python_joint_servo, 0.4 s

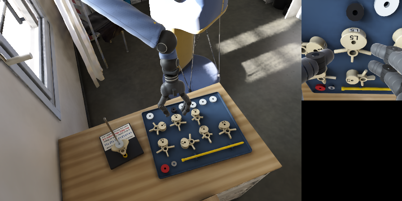R joints 42 119 -59 131 -56 -10 58, 399 -737 78, 27 -22 -94, 62 78 0, 57, tips 0 -40 176, 15 39 178, -15 39 178. Torso joints 505. Base. Camera 742 -1154 935, -46 37 -81, 74 67 -11
arm.servo_j([0.729, 2.079, -1.029, 2.282, -0.973, -0.173, 1.008])
arm.gripper.move(0.057)
arm.move_thumb(0.000, -0.040, 0.176)
arm.move_index(0.015, 0.039, 0.178)
arm.move_middle(-0.015, 0.039, 0.178)
torso.move(0.505)
base.move(0.000, 0.000, 0.000)

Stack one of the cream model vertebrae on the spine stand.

arm.servo_j([0.725, 2.064, -1.066, 2.274, -0.940, -0.198, 0.985])
arm.gripper.move(0.058)
arm.move_index(0.015, 0.040, 0.178)
